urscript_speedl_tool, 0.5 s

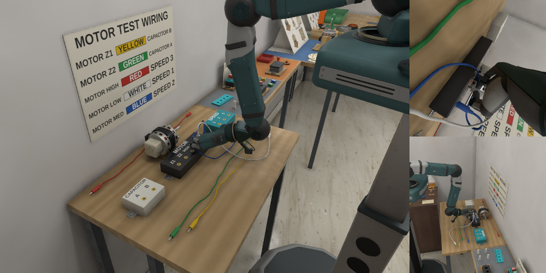R -28 588 857, -52 38 77, -81 5 -58, 1, tips 18 35 106, 18 56 109, 7 45 62. Camera 1492, 0 56 83, 100 0 0

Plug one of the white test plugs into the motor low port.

speedl(in_tool([0.008, -0.001, 0.002, 0.00, 0.00, 0.00]), a=5)
rq_move(255)
set_thumb([0.001, 0.004, -0.002])
set_index([0.002, -0.004, -0.003])
set_middle([0.000, 0.000, 0.000])
